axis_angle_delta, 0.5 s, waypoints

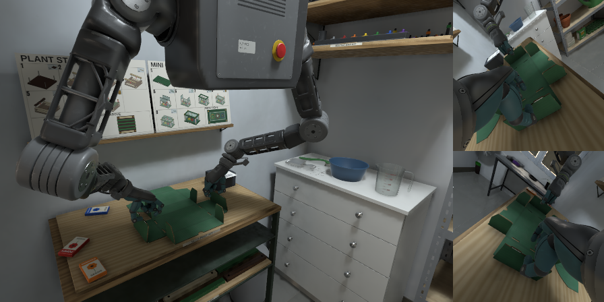R 277 -156 947, 0 5 -100, 3 100 5, 22, tips 15 23 104, 16 77 107, 6 44 74, -10 40 66. L 277 145 947, -1 -5 -100, 2 100 -5, 22, tips 15 -23 104, 16 -77 108, 6 -44 74, -10 -40 66. Base. Camera -505 443 1446, 73 -62 -29, -64 -77 2

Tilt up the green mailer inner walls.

right position: 0.1 0.9 -0.2; rotation: 0.99 0.11 0.09 0.9; gripper: 2.8; thumb: 0.0 -0.8 0.2; index: 0.0 0.0 0.0; middle: 0.0 0.0 0.0; ring: 0.0 0.0 0.0
left position: 0.0 -0.8 -0.2; rotation: -0.94 0.32 -0.08 0.9; gripper: 2.8; thumb: -0.1 0.7 0.2; index: 0.0 0.0 0.0; middle: 0.0 0.0 0.0; ring: 0.0 0.0 0.0
base: 0.0 0.0 0.0
